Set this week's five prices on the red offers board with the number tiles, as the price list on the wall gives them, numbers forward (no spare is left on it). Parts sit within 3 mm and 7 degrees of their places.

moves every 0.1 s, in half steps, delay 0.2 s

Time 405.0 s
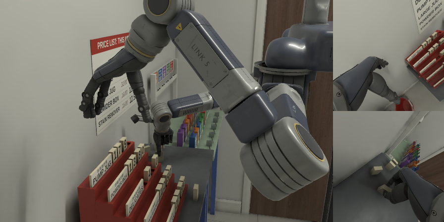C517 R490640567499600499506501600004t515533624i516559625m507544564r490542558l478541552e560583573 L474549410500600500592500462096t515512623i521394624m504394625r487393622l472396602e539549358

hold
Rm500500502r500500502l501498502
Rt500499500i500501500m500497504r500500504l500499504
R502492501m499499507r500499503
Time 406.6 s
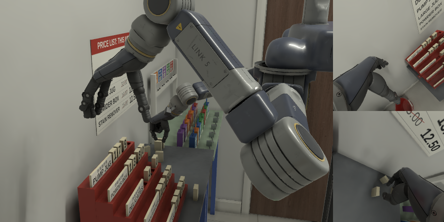C517 R490625567500599510408496539011t515529624i515565625m506544574r490541565l478540559e582569594 L474549410500600500592500462096t515512623i521394624m504394625r487393622l472396602e539549358

R503498503502432505500
R500498504500446504500
R501498503500454504500
R501498503502454505500
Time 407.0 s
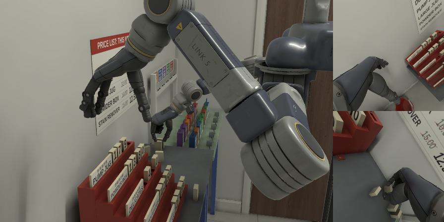C517 R491625567490599512403493476011t515529624i515565625m506544574r490540566l479539559e590556599 L474548410500600500592500462096t515512623i521394624m504394625r487393622l472396602e539549358

R503498503502450505500
R502498501502444505500e511584483
R503498499502442505500e500596474
R504500501500438506500e480576470
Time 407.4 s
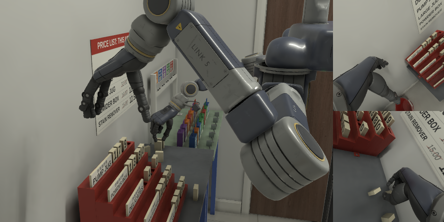C517 R490625568483598509418491444011t515529624i515565625m506544574r490540566l479539559e591557599 L474549410500600500592500461096t515512623i521394624m504394625r487393622l472396602e539549358

R505502504500422506500
R503504503499412508500
R502510501499426508500
R502518501500450506500
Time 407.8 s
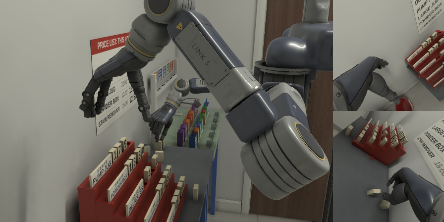C517 R490626568477597496464488408011t515529624i515565625m506544574r490540566l479539559e582573592 L474548410500600500592500462096t515512623i521394624m504394625r487393622l472396602e539549358

R504526501499474502500
R504526500
R504516500
hold
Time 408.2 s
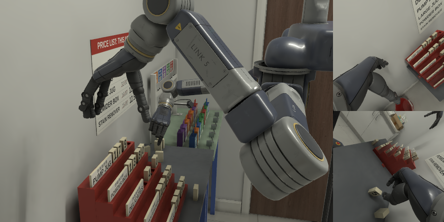C517 R490629568476596487495485401011t515529624i515565625m506544574r490540566l479539559e575573589 L474549410500600500592500462096t515512623i521394624m504394625r487393622l472396602e539549358

hold
R500500500
R500504500
R501512498e494498500
